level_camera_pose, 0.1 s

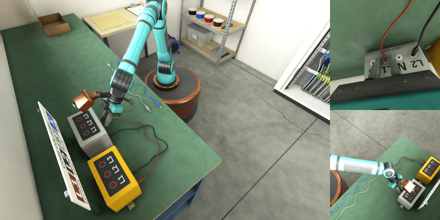R -292 638 466, -47 80 -36, 60 0 -80, 23. Camera 695, -1 77 64, 100 1 0
R427660366453580464560500420023

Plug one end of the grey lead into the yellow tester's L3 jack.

R433652371456580460568500426023
